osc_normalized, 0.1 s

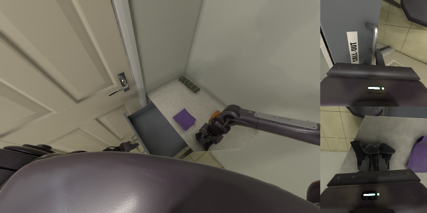R 355 -236 815, 0 0 -100, 62 79 0, 25. L 274 208 682, 52 -52 -68, -48 48 -73, 12. Base. Head 9 57. Camera 122 11 1487, 53 8 -84, 15 -99 0

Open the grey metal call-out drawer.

[-0.001, -0.002, 0.000, 0.000, 0.000, 0.000, 0.42, 0.000, 0.000, 0.000, 0.000, 0.000, 0.000, 0.99, 0.000, 0.000, 0.000, 0.000, 0.000]
